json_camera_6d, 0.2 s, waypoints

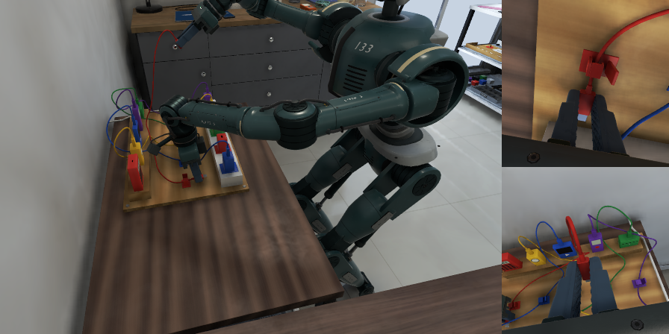R -205 -371 960, -75 62 24, -25 -60 76, 11. L -149 23 917, 15 76 63, -24 -59 77, 15. Base. Camera 614, 0 -79 -62
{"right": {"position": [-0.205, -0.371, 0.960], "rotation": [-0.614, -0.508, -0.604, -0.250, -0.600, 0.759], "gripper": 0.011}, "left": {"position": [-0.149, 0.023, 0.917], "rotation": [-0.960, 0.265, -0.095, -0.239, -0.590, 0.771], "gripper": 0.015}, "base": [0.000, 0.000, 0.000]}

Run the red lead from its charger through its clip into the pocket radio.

{"right": {"position": [-0.211, -0.358, 0.955], "rotation": [-0.594, -0.525, -0.609, -0.250, -0.599, 0.761], "gripper": 0.000}, "left": {"position": [-0.148, 0.006, 0.906], "rotation": [-0.963, 0.245, -0.113, -0.240, -0.589, 0.772], "gripper": 0.000}, "base": [0.000, 0.000, 0.000]}
